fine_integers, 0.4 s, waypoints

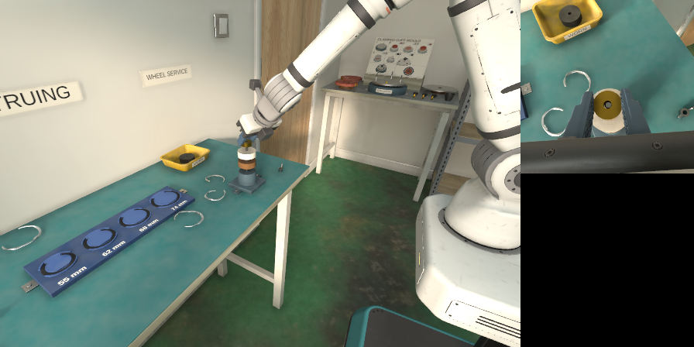R 666 0 154, 61 -29 -74, -43 -90 0, 29. Base. Camera 295 647 460, 39 -78 -49, -89 -45 1
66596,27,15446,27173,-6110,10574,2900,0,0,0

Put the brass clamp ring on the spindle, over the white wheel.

66435,-180,14248,27181,-6094,10586,95,-23,0,0
